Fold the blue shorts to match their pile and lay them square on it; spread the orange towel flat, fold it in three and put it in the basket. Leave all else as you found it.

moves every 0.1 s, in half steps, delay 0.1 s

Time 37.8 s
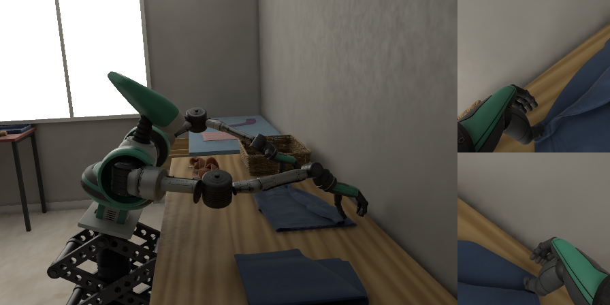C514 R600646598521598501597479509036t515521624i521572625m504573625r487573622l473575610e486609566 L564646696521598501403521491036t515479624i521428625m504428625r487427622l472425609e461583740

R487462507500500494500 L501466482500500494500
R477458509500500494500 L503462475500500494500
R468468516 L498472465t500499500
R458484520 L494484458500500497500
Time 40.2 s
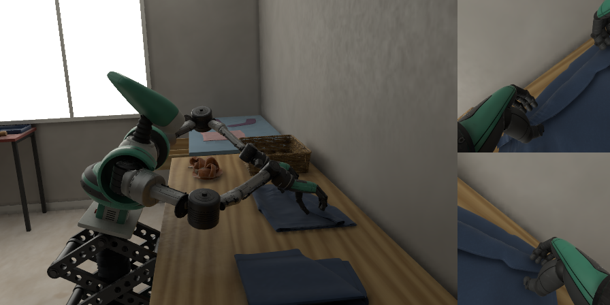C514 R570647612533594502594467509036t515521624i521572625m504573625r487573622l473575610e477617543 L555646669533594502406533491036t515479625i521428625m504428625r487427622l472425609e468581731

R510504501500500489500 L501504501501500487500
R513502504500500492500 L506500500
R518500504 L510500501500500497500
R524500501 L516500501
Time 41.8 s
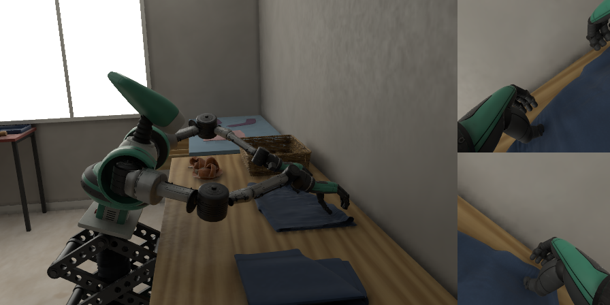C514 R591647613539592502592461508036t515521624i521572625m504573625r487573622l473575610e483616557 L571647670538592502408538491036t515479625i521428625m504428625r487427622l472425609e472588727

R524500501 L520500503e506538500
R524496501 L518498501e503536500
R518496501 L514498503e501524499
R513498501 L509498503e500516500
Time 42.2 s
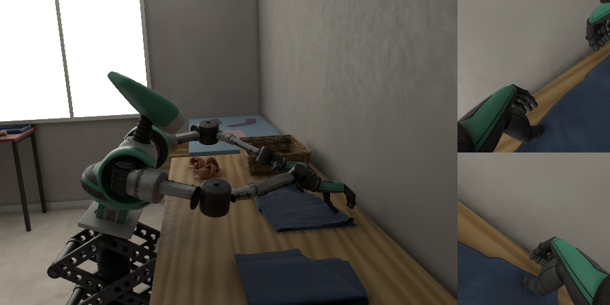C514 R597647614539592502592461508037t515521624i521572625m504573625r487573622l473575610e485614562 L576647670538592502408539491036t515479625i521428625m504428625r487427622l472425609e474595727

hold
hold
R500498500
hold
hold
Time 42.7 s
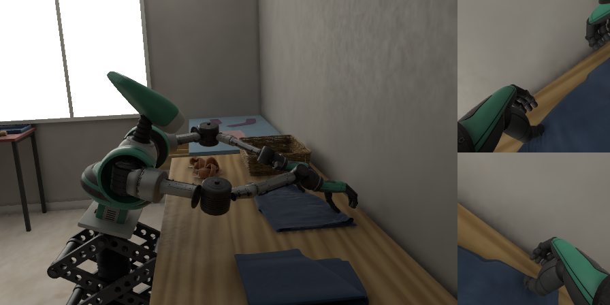C514 R598647614539592502592461508036t515521624i521572625m504573625r487573622l473575610e485614564 L576646670539592502408539491036t515479625i521428625m504428625r487427622l472425609e474597726

L500500500
R496490499499500501500 L497492500499500501500
R489476497499500504500 L490478501500502506500e497472503
R479458490500500508500t500495500i500505500m500505500r500505500l500505500 L480458506500502508500t500505499i500495500m500495500r500495499l500495500e490446507
R469444486499500513500t500489500i500511500m500511500r500511500l500510500 L469444509499500513500t500511499i500490500m500489500r500490499l500489500e483434511
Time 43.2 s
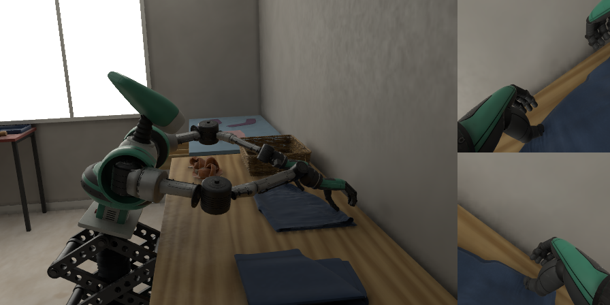C514 R596643613536593502593464509039t515520624i521574626m504574625r487574622l473577610e485612562 L575643671536593502407536492038t515480625i521426625m504427625r487426622l472424609e473592727

R457434481500500514500t500485500i500515500m500515500r500514500l500514499 L455436512497500514500t500515500i500485500m500485500r500487500l501488500
R446436481500500511500t500483500i500517500m500517500r500516500l500513498 L445436513500502514500t500517500i500483500m500483500r500483500l501489498
R439434476500502511500t500482500i500516500m500517500r500515500l500512496 L439436513500502511500t500517500i500486500m500483500r500485500l500489496
R433434476499502510500t500483499i500513500m500517500r500514500l500512494 L436436513500502508500t500516499i500484499m500483500r500482500l499486494
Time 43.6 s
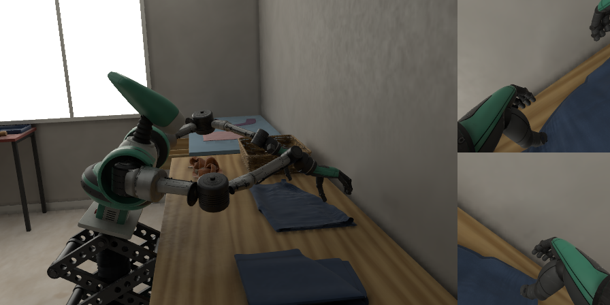C514 R585630609528596501596472508081t515499625i521595626m504595626r487594622l472594608e483607553 L564630673528596501404528492079t515500625i521406626m504406626r487406622l473408608e467582733

R430436474500502508500t500489498i500508499l500510495 L431438513500502508500t500512499i500488499m500488500r500488500l499488494
R428440474501502510500i500506498r500507500l499507496 L428440516501502510500t500507499
R423444472500502511500i500504499r500505500 L425444516500502511500r500498500
R419446471500502511500 L422446513499502510500e458488534
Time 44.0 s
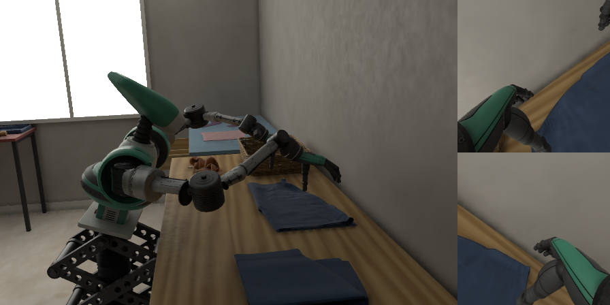C514 R570618603522597501597478507096t515489623i521605624m504606626r487606622l472602604e479602543 L550618677522598501403522493096t515512623i521396625m504394626r487394622l472396602e458577740

R416448471501502510500 L419448513500502508500r500499500l500499500e459494533
R413452468501502510500 L415452515501502510500
R409456467499500510500 L411456516501502510500
R404462467499500510500 L408460516500502511500
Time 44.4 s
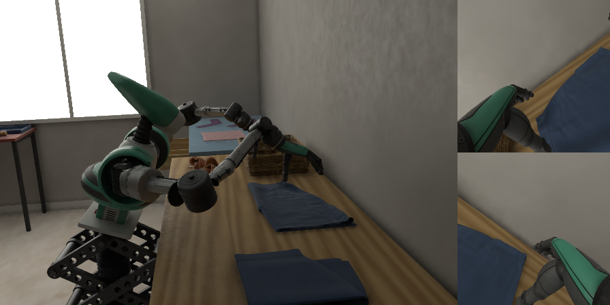C514 R553608597517599500598483506096t515488623i521606624m504606626r487607622l472601604e472599533 L532608679516599500401516494096t515512623i521396625m504394626r487393622l472395602e449575747

R404468467500502511500 L408468516500502511500
R408474468501502510500 L412474515500502508500
R421482472500502508500 L425480510501502507500
R438490478 L442486508500500506500
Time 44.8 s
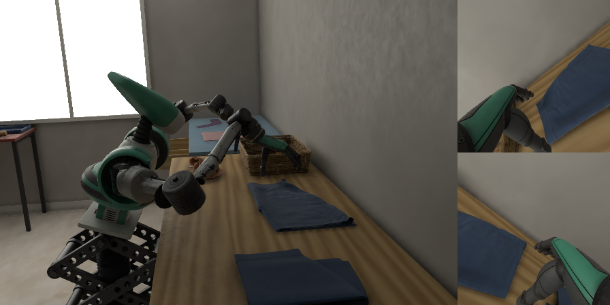C514 R534603590511599500599489505096t515488623i521606624m504606626r487607622l472601604e464597525 L514603682511599500401511495096t515512623i521396625m504394626r487393622l472395602e439575752

R460494486500500506500 L463494506500500506500e487510510
L483498503
hold
hold
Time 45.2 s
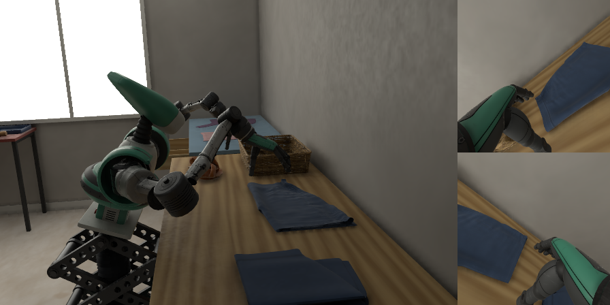C514 R528602589509600500599491505096t515488623i521606624m504606626r487607622l472601604e461597523 L509602683509600500400509495096t515512623i521396625m504394626r487393622l472395602e437577753

hold
L499498501
hold
R499498501
hold
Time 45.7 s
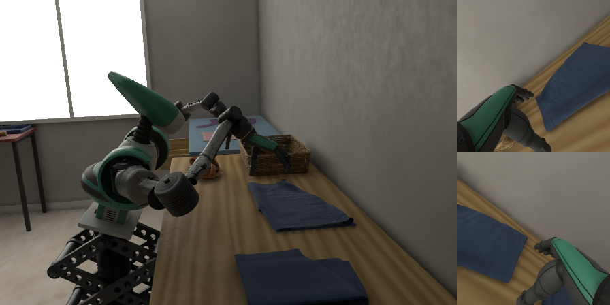C514 R529602589509600500599491505096t515488623i521606624m504606626r487607622l472602604e461597523 L509602683508600500400508495096t515512623i521396625m504394626r487393622l472395602e437577753

hold
R499498499
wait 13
Rl500502499
hold
hold
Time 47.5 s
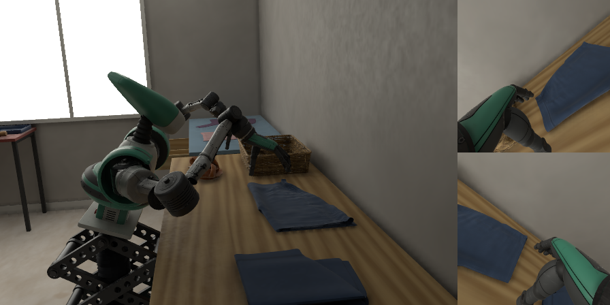C514 R528602589509600500599491505096t515488623i521606624m504606626r487607622l472604602e461596523 L509602683508600500400508495096t515512623i521396625m504394626r487393622l472395602e437577753

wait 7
B500500504
B500501518
B499502535
B499503548
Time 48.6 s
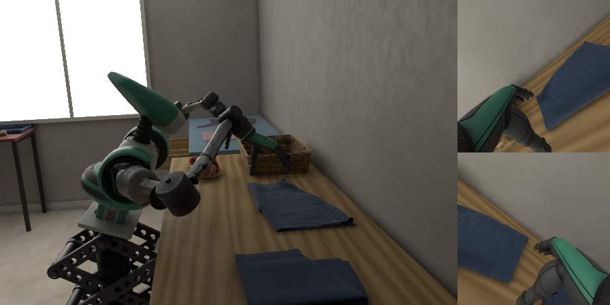C514 R530602593509600501599491508096t515488623i521606624m504606626r487607622l472604602e466596527 L508602686508600501401508492096t515512623i521396625m504394626r487393622l472395602e432577756

B499504549
B499503539
B499502520
hold
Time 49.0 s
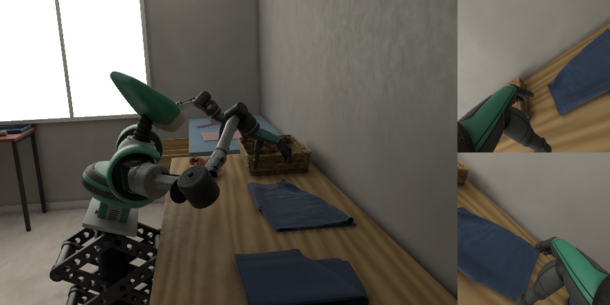C514 R533602612509600501598491520096t515488623i521606624m504606626r487607622l472604602e476596536 L500602702508600501402508481096t515512623i521396625m504394626r487393622l472395602e419577761

hold
hold
hold
hold
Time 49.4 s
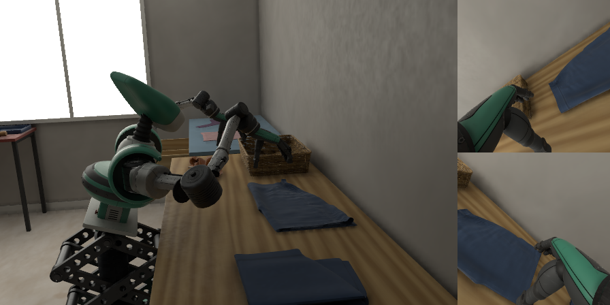C514 R533602613509600502597491521096t515488623i521606624m504606626r487607622l472604602e477596537 L500602703508600502402508480096t515512623i521396625m504394626r487393622l472395602e418577761

hold
hold
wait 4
R497500503504500501500
R494502509507500504500
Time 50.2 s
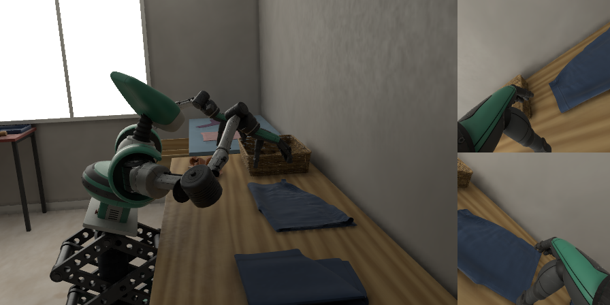C514 R533602613508600502597491520096t515488623i521606624m504606626r487607622l472604602e477597537 L500602703508600502402508480096t515512623i521396625m504394626r487393622l472395602e418577761

R492504514513502507500e497498497
R489506520517502511500e496496496
R486506526523504514500e494496494
R480506531527504518500e494496494
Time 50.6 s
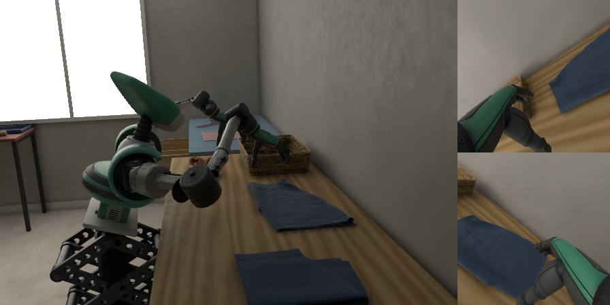C514 R530603617501599514598496518096t515488623i521606624m504606626r487607622l472604602e476596536 L500602703508600502402508480096t515512623i521396625m504394626r487393622l472395602e418577761

R476504536534506522500e493498493
R472502540538508527500e493498493
R469500543543512534500e491498492
R465494544546514539500e490498490
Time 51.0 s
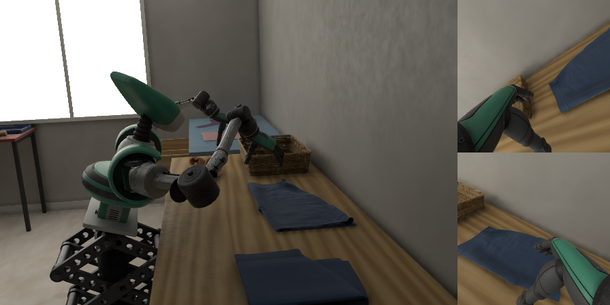C514 R524604627484591539598511513096t515488623i521606624m504606626r487607622l472604602e475596535 L500602703508600502402508480096t515512623i521396625m504394626r487393622l472395602e418577761

R464484546550516543500e489498489
R464476546554520550500e487498487
R465466544556524558500e487500487
R471458541559528566500e486496489
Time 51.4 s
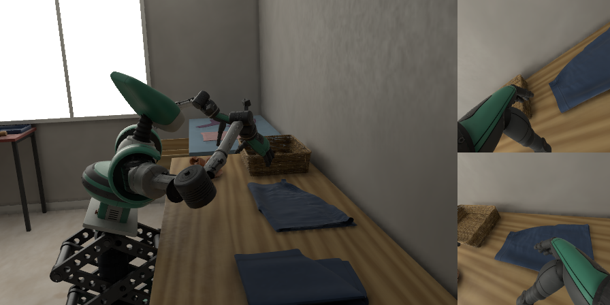C514 R516598637465561571591541509096t515488623i521606624m504606626r487607622l472604602e472595533 L500602703508600501402508480096t515512623i521396625m504394626r487393622l472395602e418577761

R475448537560530573500e484494487
R483436528563532582500e483496486
R496430518563534590500e484500487
R511424508563536598500e481500485
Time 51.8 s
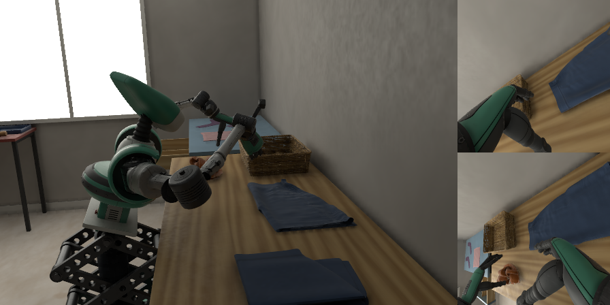C514 R512584645466503594557580518096t515488623i521606624m504606626r487607622l472604602e469595530 L500602703508600502402508480096t515512623i521396625m504394626r487393622l472395602e418577761

R527422496564536606500e480502483
R541424481566536613500e480500486
R558430467566534618500e479498485
R570442454569534624500e477502483
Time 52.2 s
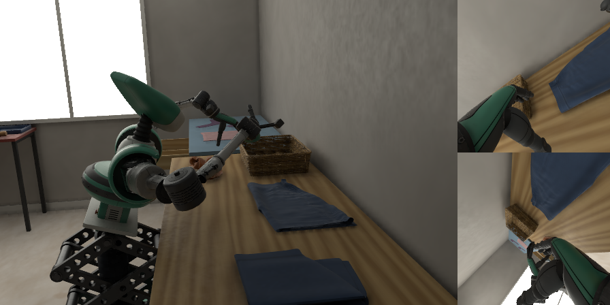C514 R520568643504454589504589546096t515488623i521606624m504606626r487607622l472604602e466595527 L500602703508600502402508480096t515512623i521396625m504394626r487393622l472395602e418577761

R582462440572532630500e479506485
R591476427575528632500e476504485
R593496417579526634500e476502485
R591520410583524635500e476504485
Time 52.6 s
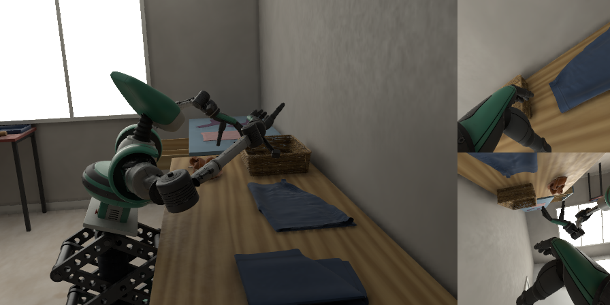C514 R543560626576458550455521587096t515488623i521606624m504606626r487607622l472604602e460595524 L500602703508600502402509480096t515512623i521396625m504394626r487393622l472395602e417576761

R586544407587524636500
R576558409590524634500
R559566420592522627500
R539556440587518614500
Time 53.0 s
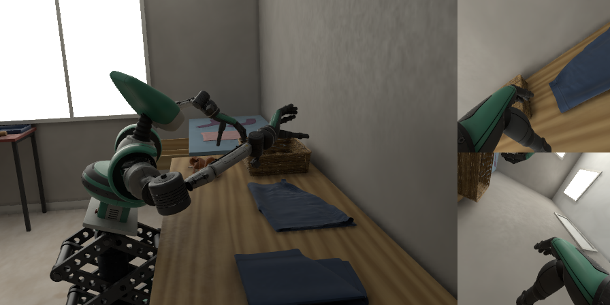C514 R560574608593522529492435576096t515488623i521606624m504606626r487607622l472604602e456596521 L500602703508600501402508480096t515512623i521396625m504394626r487393622l472395602e417576761

R522540469579514600500
R511516497567510586500
R504502524547506572500
R503498542510502552500
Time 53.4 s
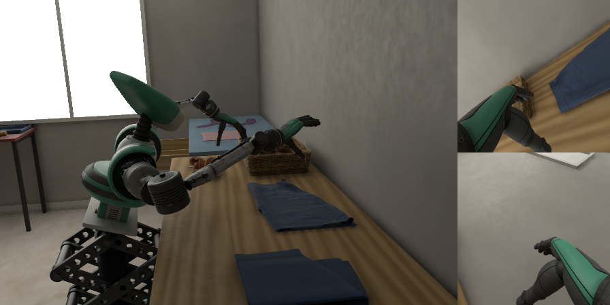C514 R562581605571557541542419541096t515488623i521606624m504606626r487607622l472604602e456595521 L500602703508600502402508480096t515512623i521396625m504394626r487393622l472395602e417576761

R506504545468496524500e550476535
R509510540441490500500e553490538 Le501506501
R507514530433486491500e548500536
R504512524435482486500e541498535
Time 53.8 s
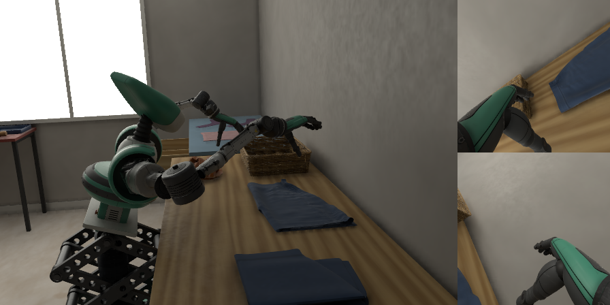C514 R564583613561576523549440563096t515488623i521606624m504606626r487607622l472604602e468590530 L500602703508600502402508480096t515512623i521396625m504394626r487393622l472395602e418577761

R502514521438478486500e541506535
R499512521440474486500e537506534
R499518521446470489500e536514532
R497508520452468489500e530510529
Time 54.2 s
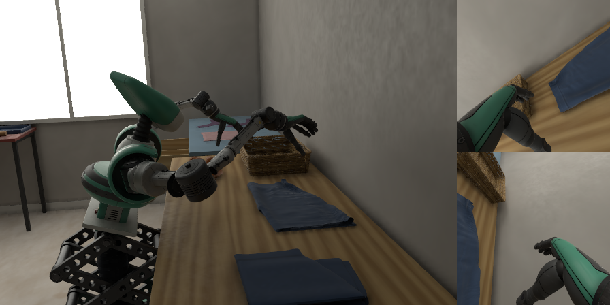C514 R564586616566575504534466588096t515488623i521606624m504606626r487607622l472604602e474591535 L499602703508600502402508480096t515512623i521396625m504394626r487393622l472395602e418577761

R493512518455466492500e530512532
R490512518459466493500e529512534
R486516517463466497500e526516531
R485530513469466506500e526524531
